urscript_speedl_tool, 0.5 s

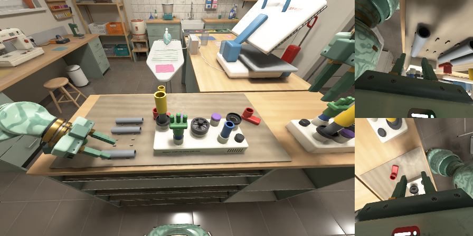R 376 174 261, -1 100 -8, -16 -8 -98, 38. L -229 356 200, 70 71 1, -2 0 100, 42. Base. Camera 430, 0 72 69, 100 0 0

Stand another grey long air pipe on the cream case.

speedl(in_tool([0.000, 0.000, 0.000, 0.00, 0.00, 0.00]), a=5) # right
rq_move(166) # right
speedl(in_tool([-0.001, 0.000, 0.003, 0.00, 0.00, 0.00]), a=5) # left
rq_move(157) # left
set_base([0.000, 0.000, 0.000])
